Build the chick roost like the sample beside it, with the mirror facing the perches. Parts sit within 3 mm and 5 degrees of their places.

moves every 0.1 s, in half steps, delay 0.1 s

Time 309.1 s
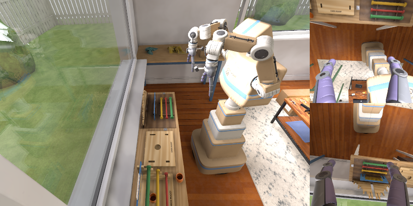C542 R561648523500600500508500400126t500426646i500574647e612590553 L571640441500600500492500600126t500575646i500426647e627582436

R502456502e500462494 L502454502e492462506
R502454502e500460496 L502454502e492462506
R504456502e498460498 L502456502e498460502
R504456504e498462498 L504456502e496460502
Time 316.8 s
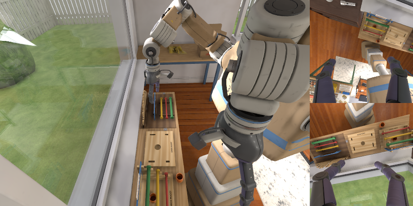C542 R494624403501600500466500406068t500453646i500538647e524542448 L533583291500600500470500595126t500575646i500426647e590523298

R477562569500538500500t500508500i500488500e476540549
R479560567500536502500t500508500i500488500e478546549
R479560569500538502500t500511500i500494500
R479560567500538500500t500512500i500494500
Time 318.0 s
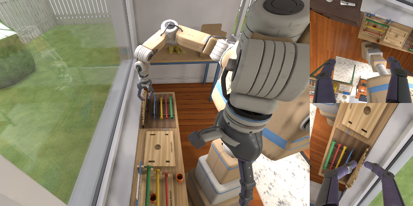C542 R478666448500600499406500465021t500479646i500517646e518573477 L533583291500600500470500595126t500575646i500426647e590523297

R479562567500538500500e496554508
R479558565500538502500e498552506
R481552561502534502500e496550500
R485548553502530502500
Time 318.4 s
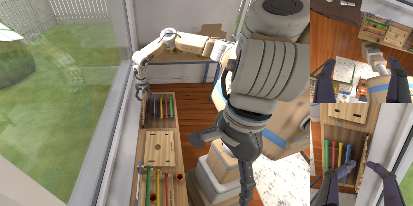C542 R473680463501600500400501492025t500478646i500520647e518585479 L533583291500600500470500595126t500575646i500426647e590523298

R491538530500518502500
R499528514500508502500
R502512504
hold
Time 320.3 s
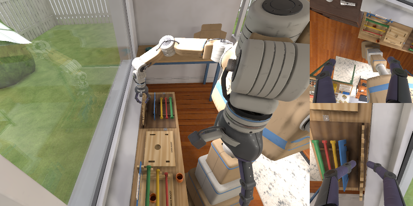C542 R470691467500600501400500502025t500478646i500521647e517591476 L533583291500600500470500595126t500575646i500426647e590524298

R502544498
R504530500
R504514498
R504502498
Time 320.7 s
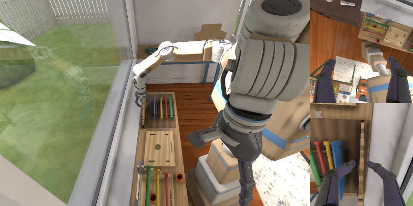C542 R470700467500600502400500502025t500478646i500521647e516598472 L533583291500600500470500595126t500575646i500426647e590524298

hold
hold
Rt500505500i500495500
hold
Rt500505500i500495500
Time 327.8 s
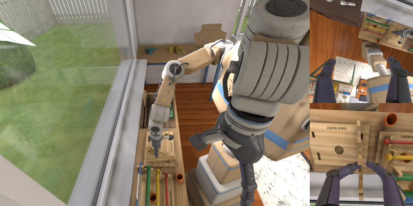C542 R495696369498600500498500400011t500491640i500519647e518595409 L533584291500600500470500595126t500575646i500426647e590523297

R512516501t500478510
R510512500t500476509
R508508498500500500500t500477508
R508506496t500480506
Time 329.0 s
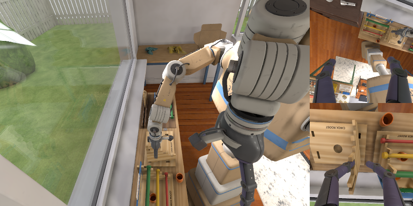C542 R494693366498600501498501400025t500477648i500519647e519594407 L533583291500600500470500595126t500575646i500426647e590523297

Rt500503498
Rt500501499
R502498506
R502498508
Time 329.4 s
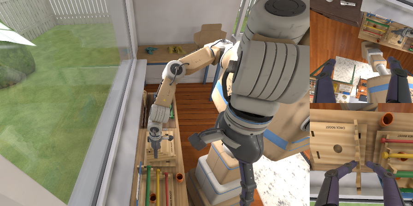C542 R494693366498600501498501400021t500481646i500519647e519594407 L533583291500600500470500595126t500575646i500426647e590523297

hold
hold
hold
hold
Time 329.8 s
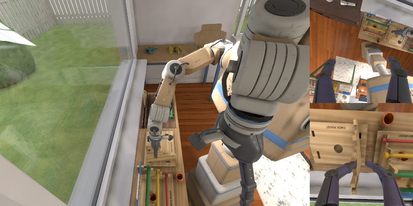C542 R494694367498600501498501400021t500481646i500519647e518594407 L533583291500600500470500595126t500575646i500426647e590523297

R502500504
hold
R504500500
R504500496
R504500494t500499501
R504500496
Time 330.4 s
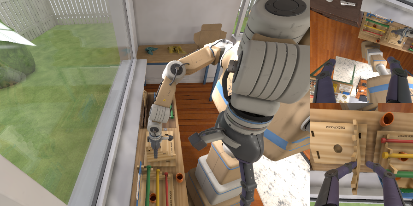C542 R494694366498600501498501400021t500481645i500519647e519595406 L533583291500600500470500595126t500575646i500426647e590523297

R504502498
R504500502t500498501
R504498504
R502494504
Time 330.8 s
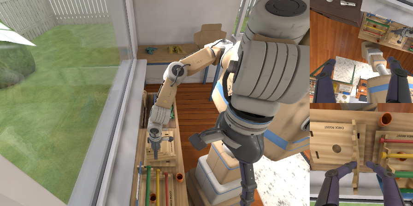C542 R494693365498600501498501400021t500481646i500519647e520595405 L533583291500600500470500595126t500575646i500426647e590523297

R502494504
hold
Rt500501500
hold
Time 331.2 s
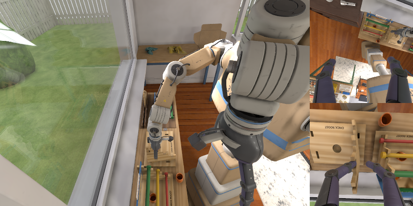C542 R494693365498600501498501400023t500479647i500519647e520595406 L533583291500600500470500595126t500575646i500426647e590523297

Rt500501499
R504494504
R504492504
R502494506
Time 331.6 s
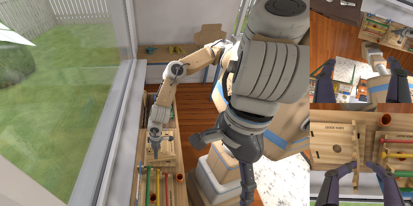C542 R494692365498600501498501400021t500481646i500519647e519594406 L533583291500600500470500595126t500575646i500426647e590523297

R502496508
R502496510
R501496512
hold
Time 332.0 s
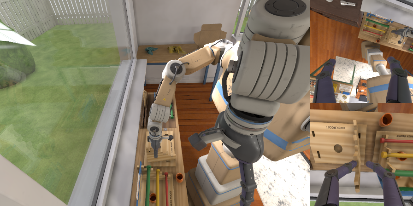C542 R494692366498600501498501400021t500481646i500519647e519594407 L533583291500600500470500595126t500575646i500426647e590523297

hold
hold
R504498506500496500500t500497500i500503500
R504498508500494500500
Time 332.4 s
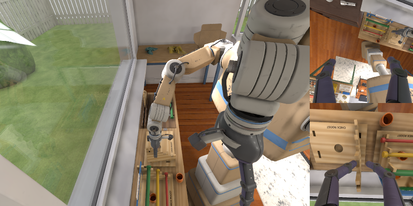C542 R494692367498600501499501400022t500481646i500519647e518593408 L533583291500600500470500595126t500575646i500426647e590523297

R504496508500492498500
R502496508498492498500
R502498510498492498500
R504498510500492498500
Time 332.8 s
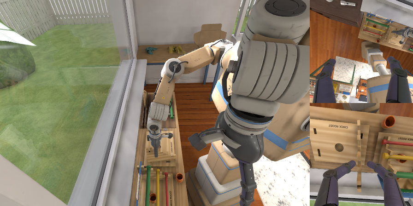C542 R494692368499600500505500400027t500478646i500522647e517593410 L533583291500600500470500595126t500575646i500426647e590523297

R504498508500492500500
R504500508500492500500
R510512508
R514524505
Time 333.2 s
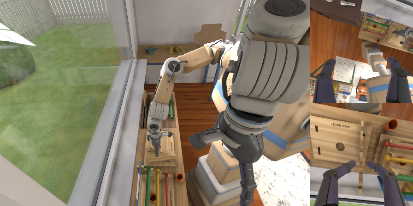C542 R494693369500600500511500401027t500478646i500522647e517593410 L533583291500600500470500595126t500575646i500426647e590523297

R514526505
R512522503
R510512504
hold
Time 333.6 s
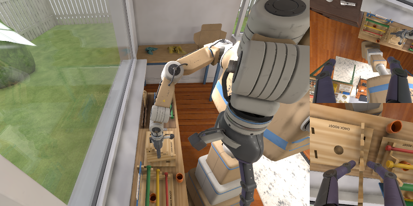C542 R497699369500600500511500401027t500478646i500522647e517597410 L533583291500600500470500595126t500575646i500426647e590523297

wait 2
Rt500504500i500494500
hold
Rt500504500
Rt500504500i500494499
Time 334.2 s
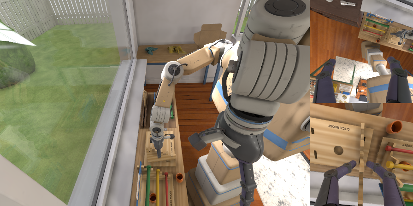C542 R497699369500600500511500401021t500480646i500518647e517597410 L533583291500600500470500595126t500575646i500426647e590523297

Rt500504500i500494500
Rt500504500
Rt500504500i500495500
Rt500504500i500495500
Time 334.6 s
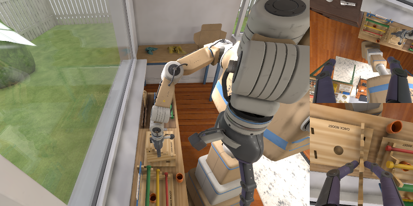C542 R497699369500600500511500401009t500485646i500512647e517597410 L533583291500600500470500595126t500575646i500426647e590523297

Rt500504500i500494500
Rt500503499i500495498
Rt500510496i500484492
Rt500516491i500475485
R502494502t500519490i500473484
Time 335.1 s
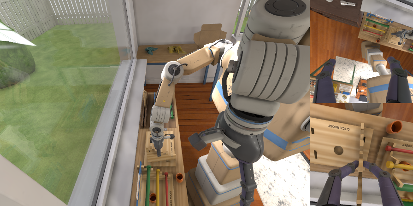C542 R497699369500600500511500401004t500488646i500509647e517597410 L533583291500600500470500595126t500575646i500426647e590523297

R500486502498502500500t500519490i500473484
R494484502498506500500t500518491
R488490503498512500500
R486494503498516500500
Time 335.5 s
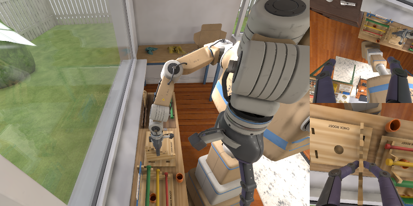C542 R495697369500600499507499400002t500489645i500508646e517596411 L533583291500600500470500595126t500575646i500426647e590523297

R486496503498514500500
R492496502498508500500
hold
R502498502500502500500
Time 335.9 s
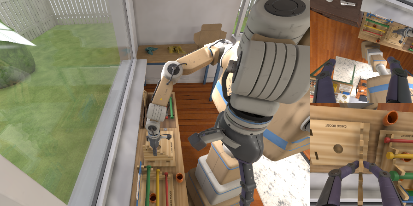C542 R493697369500600498499498400002t500489645i500508646e517597411 L533583291500600500470500595126t500575646i500426647e590523297

hold
hold
hold
R504498502500500502500
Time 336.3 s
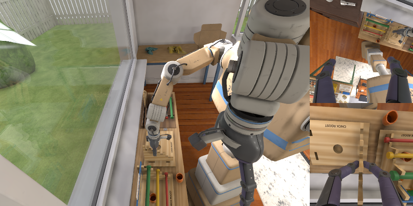C542 R493697369500600498498498400002t500489645i500508646e517597411 L533583291500600500470500595126t500575646i500426647e590523297

R504500502502500502500
R504504502502500502500
R502506502
R504508502
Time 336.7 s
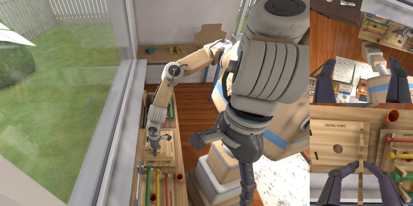C542 R493698369499600499498499400002t500489645i500508646e518598409 L533583291500600500470500595126t500575646i500426647e590523297

R504508504
R502510504
R502512504
hold
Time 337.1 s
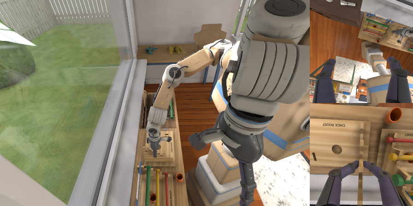C542 R493701369499600499498499400002t500489645i500508646e519600409 L533583291500600500470500595126t500575646i500426647e590523297

R504500502
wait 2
R502498504t500514494i500479489
Rt500505498i500492497
Rt500499500i500501500
Rt500497500i500503500
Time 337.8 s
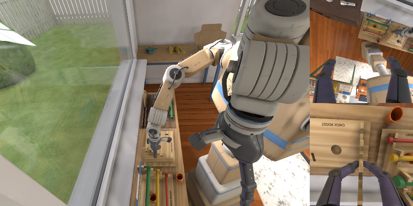C542 R493702369499600499498499400004t500488645i500509646e519601408 L533583291500600500470500595126t500575646i500426647e590523297

Rt500495500i500505500
Rt500482500i500519500
Rt500477500i500526500
Rt500483500i500521500
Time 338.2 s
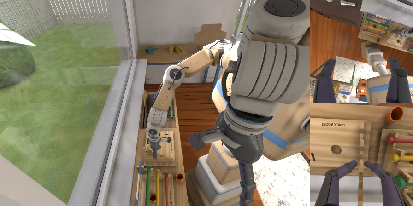C542 R493702369499600499498499400035t500472646i500524647e519601408 L533583291500600500470500595126t500575646i500426647e590523297

Ri500511500
hold
R502494504
R502482504
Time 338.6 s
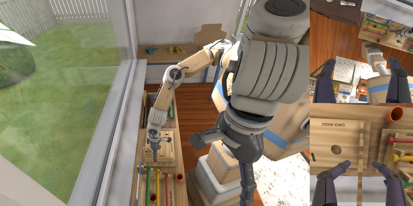C542 R493702369499600499498499400053t500465646i500534647e519601409 L533583291500600500470500595126t500575646i500426647e590523297

R504466504
R504446504
R506434502500498500500
R516446493500488502500
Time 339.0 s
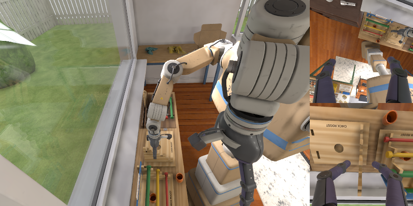C542 R493693369498600499499499400053t500465646i500534647e517596411 L533583291500600500470500595126t500575646i500426647e590523297

R527468485500478504500
R537494478500470506500
R541512476498468508500
R543520474498466508500
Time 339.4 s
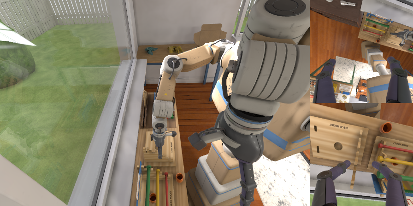C542 R498689365495600498517499401053t500465646i500534647e516590411 L533583291500600500470500595126t500575646i500426647e590523297

R543524472498464508500
R543524472496462508500
R543522474494462508500
R545522474494462508500e509526488
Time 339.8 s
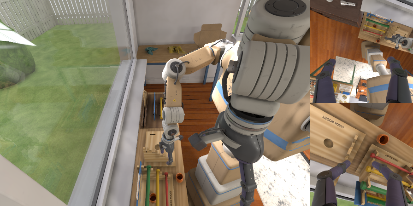C542 R507694358490599494543499410053t500465646i500534647e519592407 L533583291500600500470500595126t500575646i500426647e590523297

R543522474494464508500e510536490
R543524472494462508500e510540496
R543524472494462508500e512534493
R543524474492464508500
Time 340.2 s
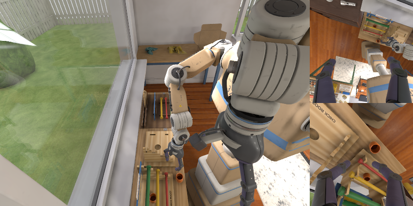C542 R516700351486598487567500426053t500465646i500534647e521599405 L533584291500600500470500595126t500575646i500426647e590523297

R541524474492464506500e512526493
R537532478494468504500e514540497
R529540483494476504500e514550505
R518540491496486502500e514546505
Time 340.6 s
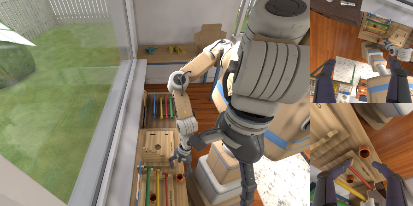C542 R525708344487597479585500447053t500465646i500534647e525609403 L533583290500600500470500595126t500575646i500426647e590523297

R506534500498494500500e512538505
R502518502
R500504504
hold
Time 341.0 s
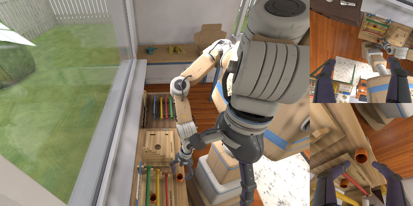C542 R525714344487597477586500449053t500465646i500534647e526614404 L533583291500600500470500595126t500575646i500426647e590523297

hold
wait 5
R500512502
R500524502500500502500
R502530502
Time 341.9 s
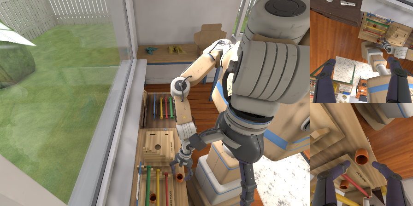C542 R525717344487597478586500449053t500465646i500534647e528616403 L533583291500600500470500595126t500575646i500426647e590523297

R502526504e514532505
R502514504
hold
R502498502
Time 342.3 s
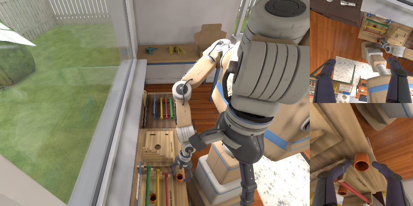C542 R525721344487597478586500449053t500465646i500534647e529620404 L533583291500600500470500595126t500575646i500426647e590523298

hold
Rt500505501i500495500
hold
Rt500505500i500495500
Rt500506500i500495500
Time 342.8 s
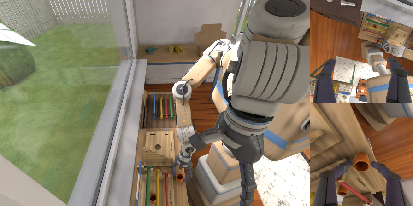C542 R525721344486596478586500449045t500469647i500531647e530620404 L533583291500600500470500595126t500575646i500426647e590523298

Rt500506500i500494500
Rt500505500
Rt500506500i500494500
Rt500504499i500495499
Rt500508497i500488496
Rt500512496i500481494
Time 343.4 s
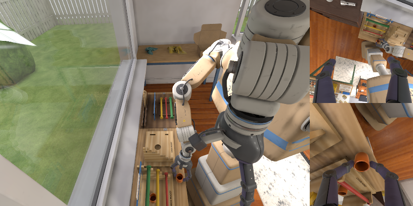C542 R525721344486596477586500449035t500475647i500526647e530620404 L533583291500600500470500595126t500575646i500426647e590523298

R500496502t500512496i500481494
R500482502t500513496i500481494
R502468504
R502464504
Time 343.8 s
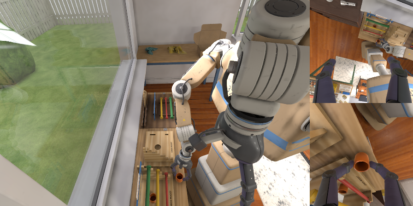C542 R525717344486596477586500449033t500475646i500525647e528618405 L533583290500600500470500595126t500575646i500426647e590523298

R500466502
R502478502
hold
hold
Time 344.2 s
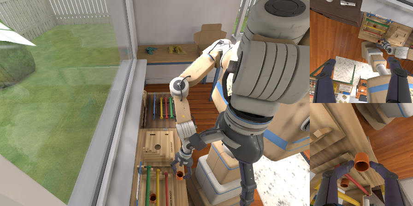C542 R525713344486596477586500449033t500475646i500525647e526615405 L533583291500600500470500595126t500575646i500426647e590523298

hold
R502484504
R500466506
R491442518
R482428535
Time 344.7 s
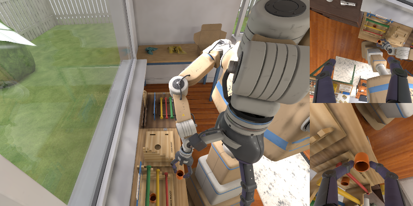C542 R525710344486596477586500449033t500475646i500525647e525614406 L533583290500600500470500595126t500575646i500426647e590523298

R469432556
R457446574e453454572
R452462584e460464582
R448476591e468476590
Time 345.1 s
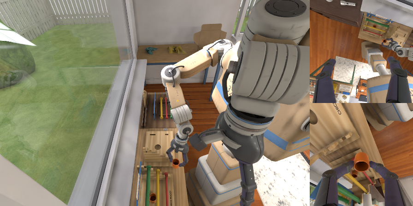C542 R519696355486596477586500449033t500475646i500525647e515604418 L533583291500600500470500595126t500575646i500426647e590523297

R448488593e476482591
R446494593e484484589
R446496593e490484593
R448502591e498492586
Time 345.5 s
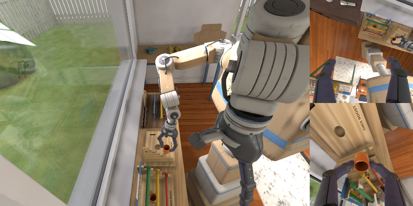C542 R505693378486596477586500449033t500475646i500525647e510598444 L533583291500600500470500595126t500575646i500426647e590523297

R456530578502500498500e505510564
R465560564e510532542
R478576539e511544516
R491580520e512550493
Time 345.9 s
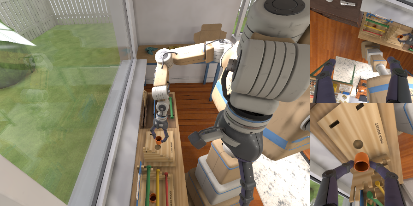C542 R496703394488597478586499449033t500475646i500525647e512604453 L533583291500600500470500595126t500575646i500426647e590523297

R498562506e509540486
R502538500
R504518500
hold
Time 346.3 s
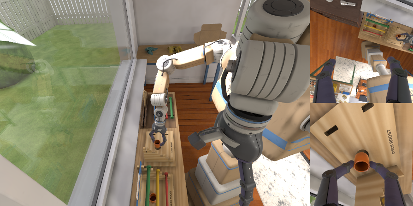C542 R495714395488597478586499449033t500475646i500525647e513610452 L533583291500600500470500595126t500575646i500426647e590523298

hold
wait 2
R504496498
R504496496
hold
